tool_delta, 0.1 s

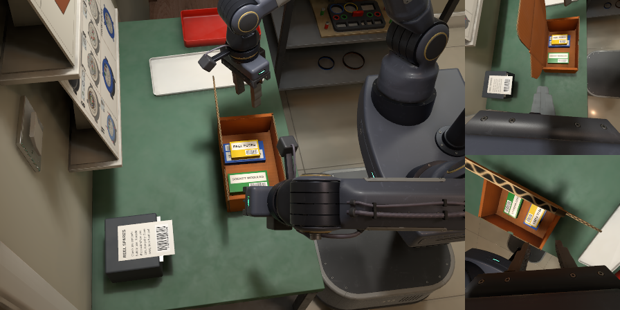R 59 870 660, 12 98 -13, -61 18 77, 47. L 70 790 363, -26 87 42, 96 24 11, 0. Base. Camera 1035, 2 87 50, 100 -3 0

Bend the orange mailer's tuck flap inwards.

R493517473509503470500 L525479506500500500500 B500500500
